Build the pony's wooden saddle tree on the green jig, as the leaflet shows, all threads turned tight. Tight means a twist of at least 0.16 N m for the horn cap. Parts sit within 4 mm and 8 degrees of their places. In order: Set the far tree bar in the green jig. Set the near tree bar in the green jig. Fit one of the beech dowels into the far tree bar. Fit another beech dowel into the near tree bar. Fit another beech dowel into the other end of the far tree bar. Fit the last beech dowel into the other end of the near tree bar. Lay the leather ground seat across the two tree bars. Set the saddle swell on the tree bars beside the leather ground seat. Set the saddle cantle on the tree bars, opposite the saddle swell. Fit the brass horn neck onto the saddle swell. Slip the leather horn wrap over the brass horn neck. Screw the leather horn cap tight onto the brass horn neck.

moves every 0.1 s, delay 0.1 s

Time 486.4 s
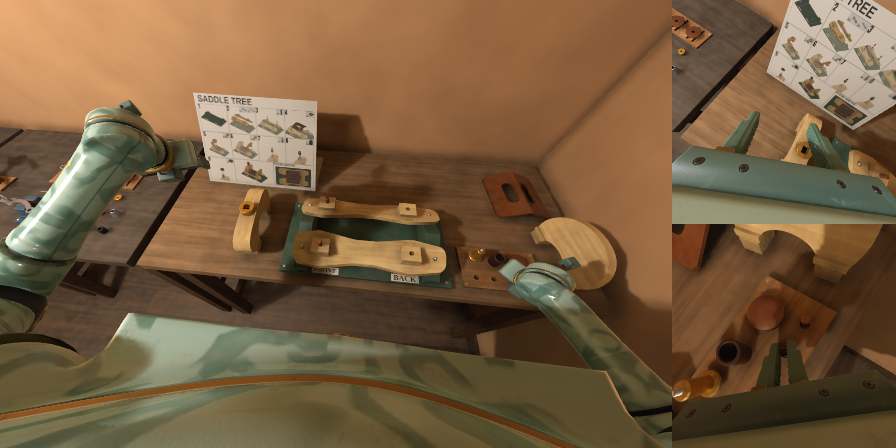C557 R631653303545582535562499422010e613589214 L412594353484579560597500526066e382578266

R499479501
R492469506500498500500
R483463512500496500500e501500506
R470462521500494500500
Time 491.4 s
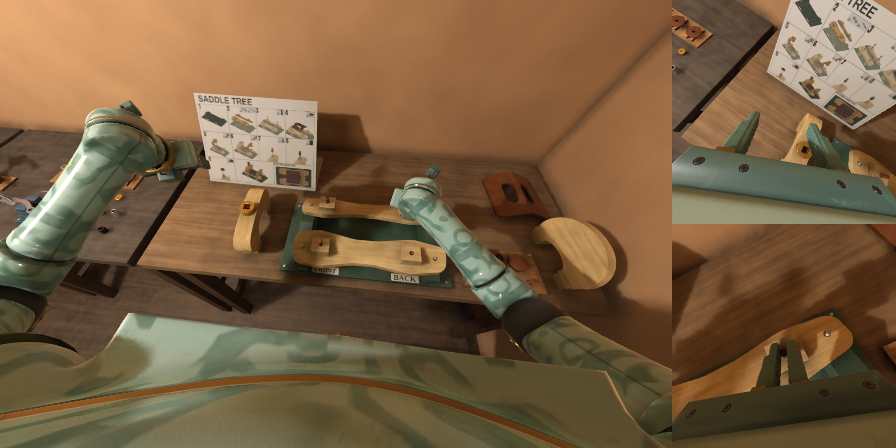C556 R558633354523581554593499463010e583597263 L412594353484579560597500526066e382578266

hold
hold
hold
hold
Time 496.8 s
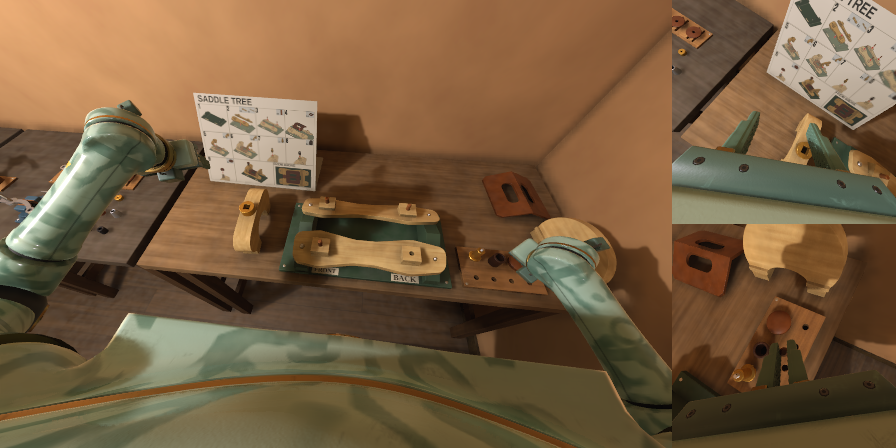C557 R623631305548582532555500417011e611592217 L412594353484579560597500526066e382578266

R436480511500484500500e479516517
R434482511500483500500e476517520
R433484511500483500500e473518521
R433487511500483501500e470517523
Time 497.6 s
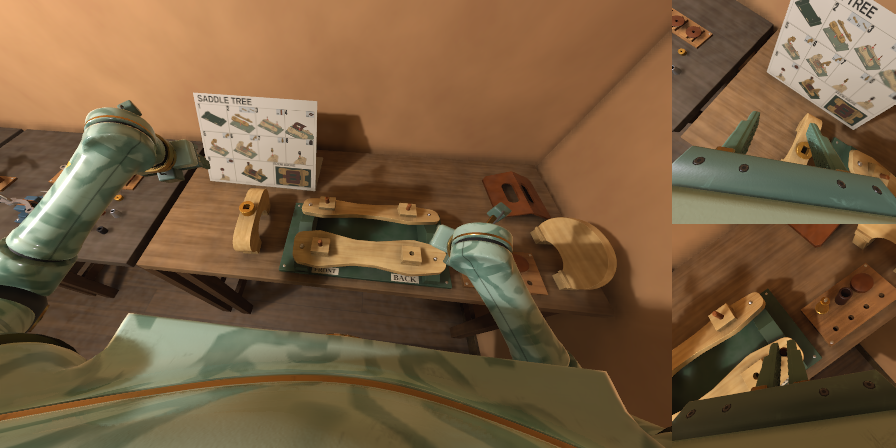C557 R569618314529582550587499451011e590605233 L412594353484579560597500526066e382578266

R468519504500491501500
R486517502
R496511500
R500506499
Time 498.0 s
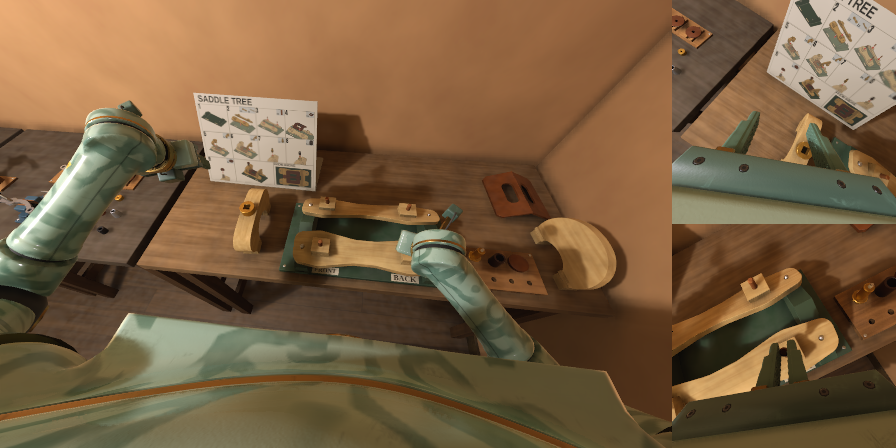C557 R553624316522582553593499463011e586605237 L412594353484579560597500526066e382578266

R500504500
R501502500
R501501500
hold
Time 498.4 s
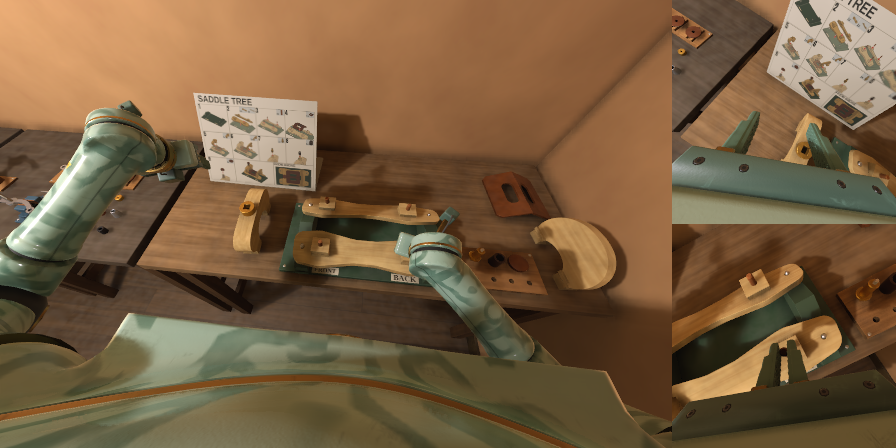C557 R553626316522582553593500463011e587605237 L412594353484579560597500526066e382578266

hold
hold
R500501500
R500504499
R500505499
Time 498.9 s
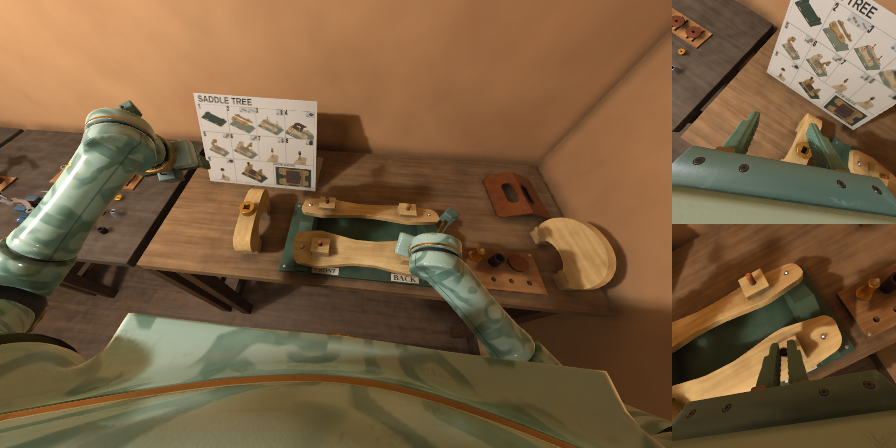C557 R553627316521582553593500463011e587605236 L412594353484579560597500526066e382578266

R501506499
R500506500
R500506500
R500505500
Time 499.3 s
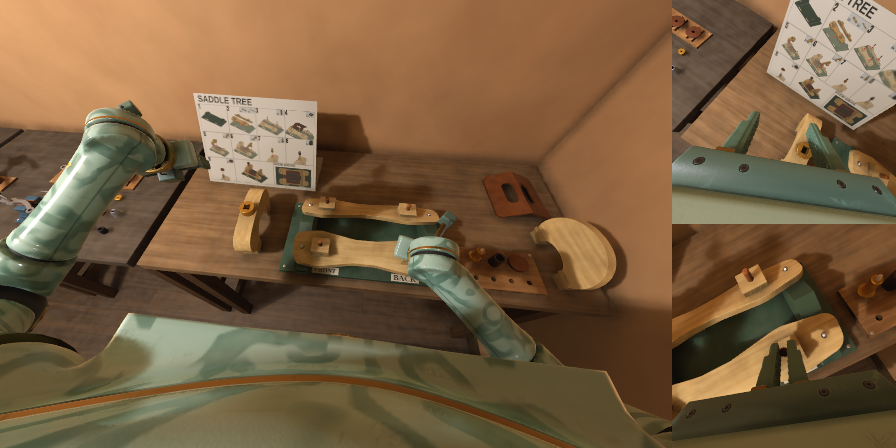C557 R553629316522582553593500463011e589605236 L412594353484579560597500526066e382578266

R500506499
R500508499
R500508500
R500509500
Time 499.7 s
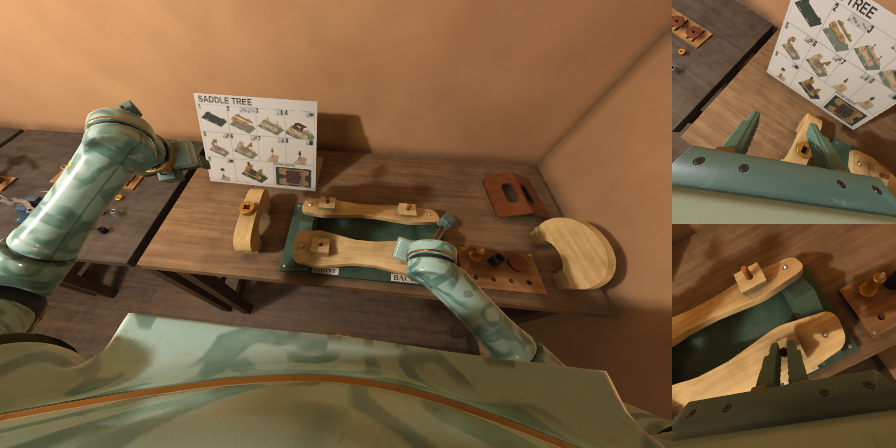C557 R553631316522581554593500463011e590604236 L412594354484579560597500526066e382578266

R500510500
R501511500
R500511500
R500510499
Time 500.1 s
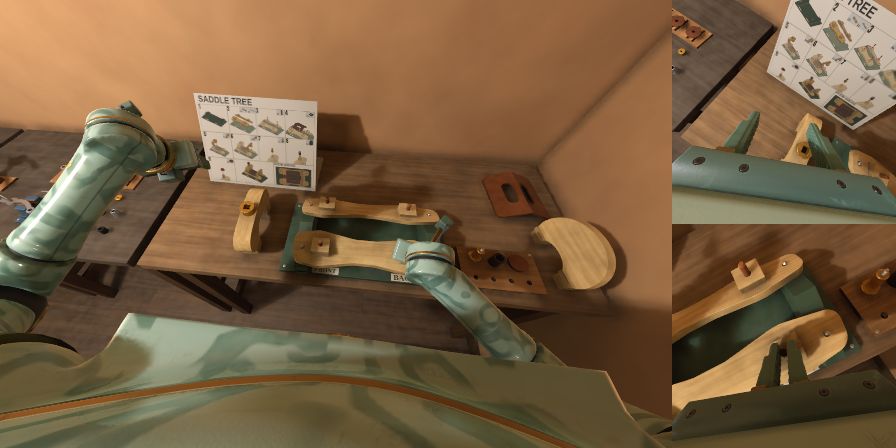C556 R554633316522581554593500463011e590604236 L412594354484579560597500526066e383578266

R500513499
hold
R501500501499500500500
R500499500
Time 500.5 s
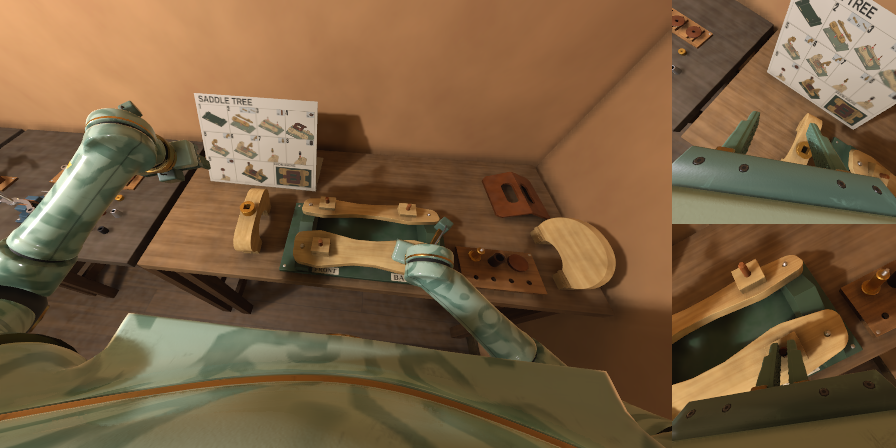C556 R554633317522581555593500463011e591604236 L412594354484579560597500526066e383578266

hold
hold
hold
hold
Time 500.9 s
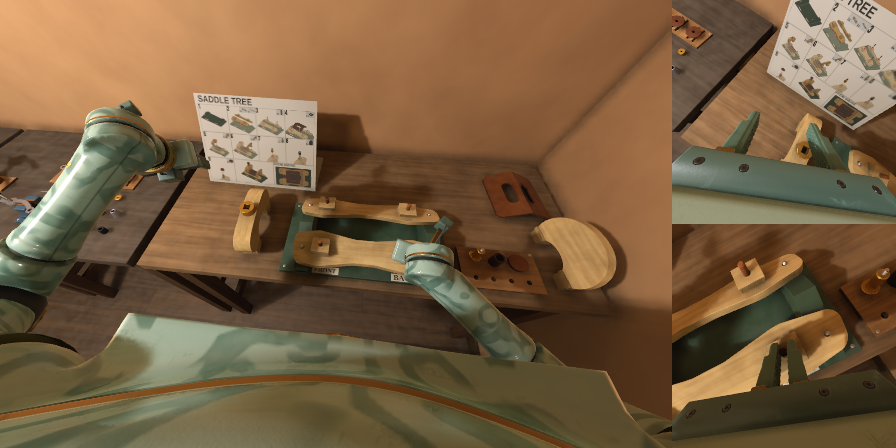C557 R553633316522581554593500463011e590604236 L412594353484579560597500526066e382578266

R500499500499500501515
R500499499
hold
R500500499500499500500
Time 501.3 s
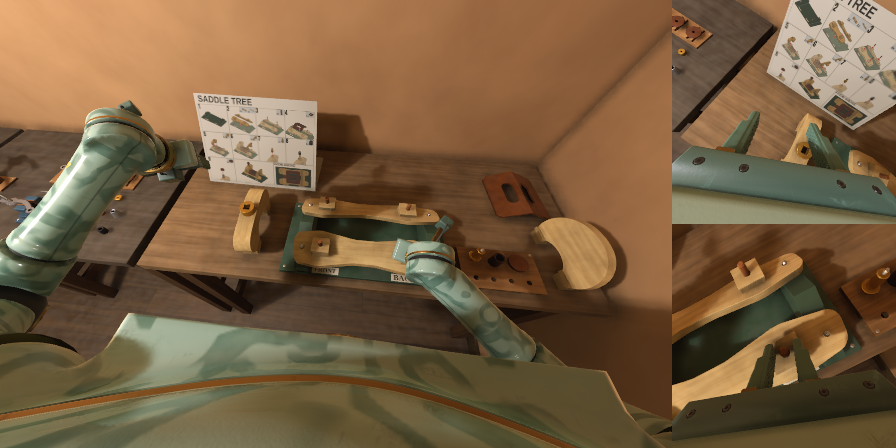C557 R553633316522582553593500463026e590604236 L412594353484579560597500526066e382578266

hold
hold
hold
R500494500
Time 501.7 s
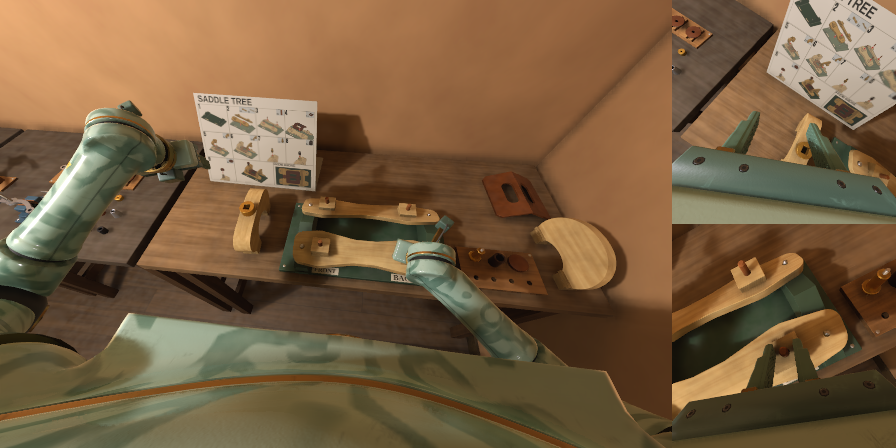C557 R553633316521582554593500463026e590604236 L412594353484579560597500526066e382578266

R500487500
R500479500
R500474500
R500476500
